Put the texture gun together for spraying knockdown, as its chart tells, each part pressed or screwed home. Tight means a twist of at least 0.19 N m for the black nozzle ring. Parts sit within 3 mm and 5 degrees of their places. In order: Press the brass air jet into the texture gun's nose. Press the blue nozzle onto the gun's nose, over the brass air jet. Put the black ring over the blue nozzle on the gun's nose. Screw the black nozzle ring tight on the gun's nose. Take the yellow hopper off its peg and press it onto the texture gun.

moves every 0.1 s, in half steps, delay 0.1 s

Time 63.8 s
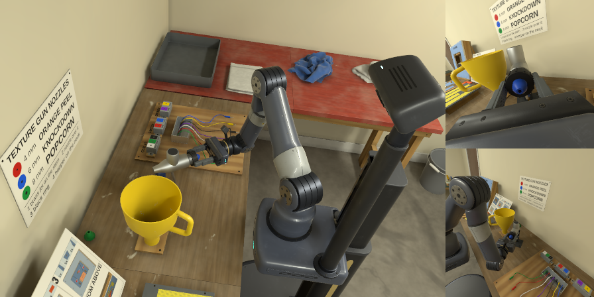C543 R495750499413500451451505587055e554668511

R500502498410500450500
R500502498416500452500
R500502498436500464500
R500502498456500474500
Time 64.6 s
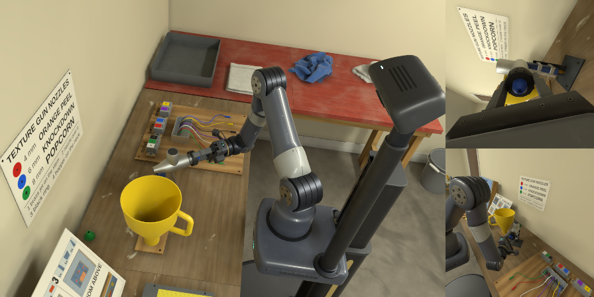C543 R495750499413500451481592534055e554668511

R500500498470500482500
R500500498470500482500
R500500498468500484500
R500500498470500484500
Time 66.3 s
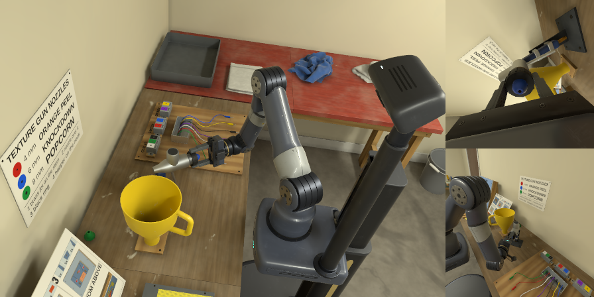C543 R494750499413500451513597478055e554668511

R500498500
hold
R502498502
R512500506
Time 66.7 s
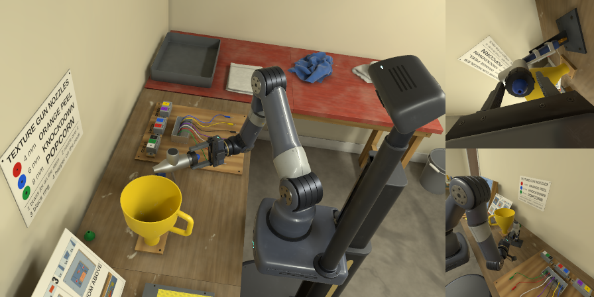C543 R494750499413500451512597479069e554668511

R522500510500500500505
R534498514502496502500
R542496514506492504500
R544492508512486508500
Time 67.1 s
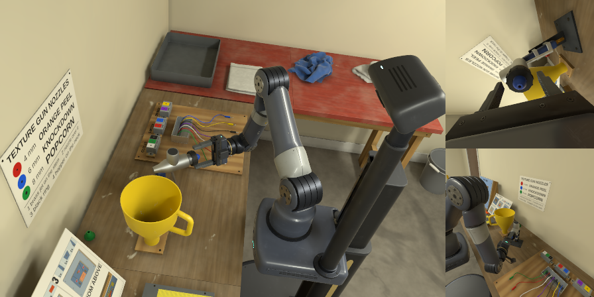C543 R499750501413500450512597480074e557668513

R540488496518480512500
R534486486522472514500
R528484476526468516497
R524482470526466518500
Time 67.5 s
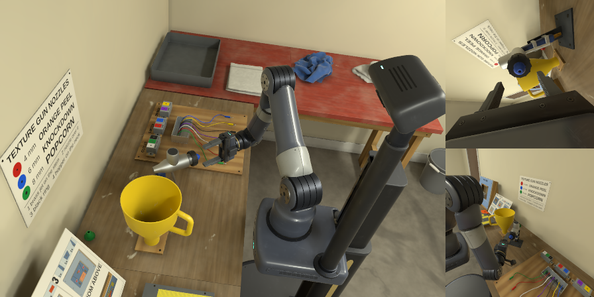C543 R507748501421501438506600493074e562667514

R520480468524466518497
R516478466524466518500
R514478462526464518500
R512476458526460520500
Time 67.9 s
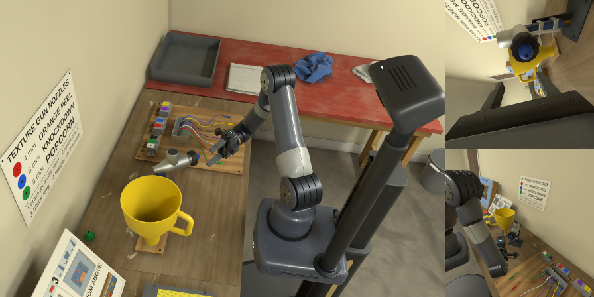C543 R512743494442506419490598514070e559662508

R510474458524460522497
R506474456526460522500
R506474456526458522500
R504476454524456524500
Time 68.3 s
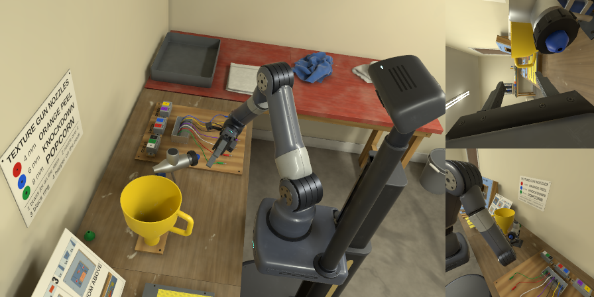C543 R514738486463514408471592526067e556658502

R500476456522458524497
R498476456522458524500
R496478456522458526500
R492478454520456528500
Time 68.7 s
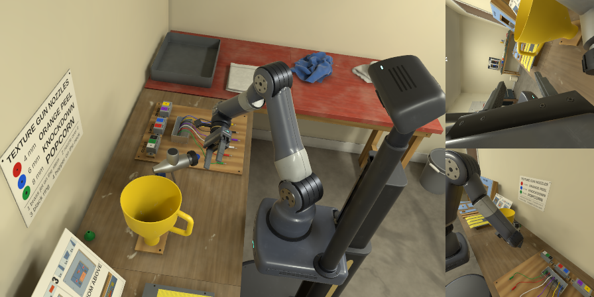C543 R514733476490527404447580528064e552652491

R490478454520454528497
R488480452520452528500
R486482450522452530500
R482484450520452534500
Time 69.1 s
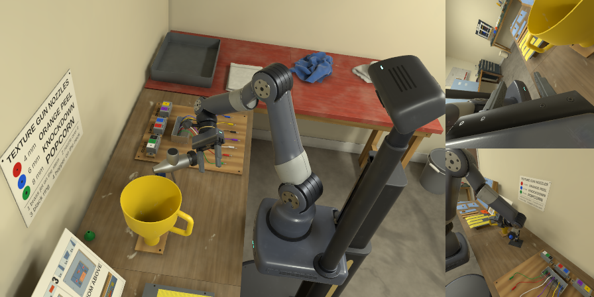C543 R512729466516542411424563516061e550647478

R480484454518452534496
R478486454516454532500
R474486454516454532500
R472488454516454532500
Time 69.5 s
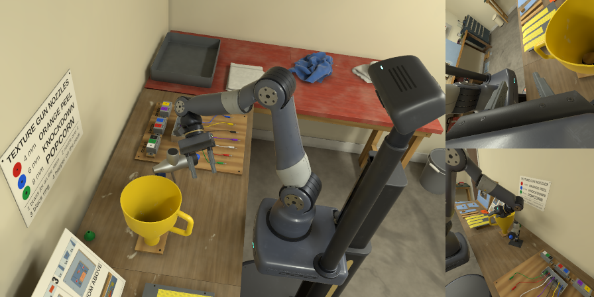C543 R507726456533560427409541493057e550643466

R470492456514456532497
R466494456514456532500
R464494454514456532500
R460494452512456532500
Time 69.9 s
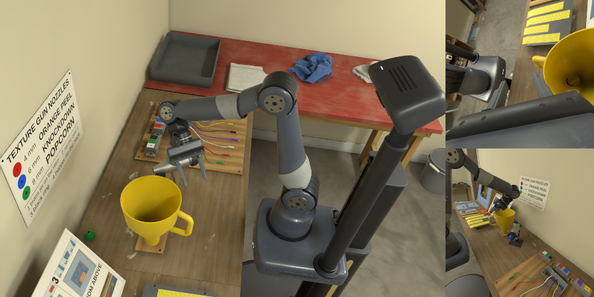C543 R500724446538576448409521464054e551642457

R456496452512456532497
R454500452514454532500
R452502452514452532500
R448504450516452530500
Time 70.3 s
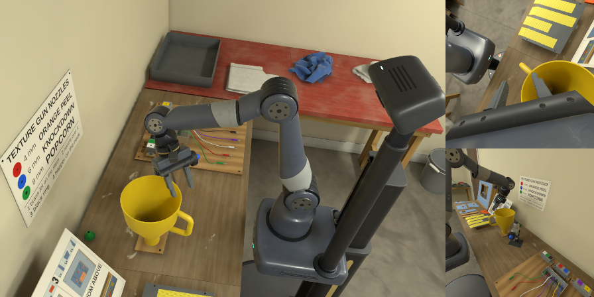C543 R490723436533589469423506436051e550641450

R446508452516454530497
R446512452516454528500
R448514456516456526500
R450518460518456524500
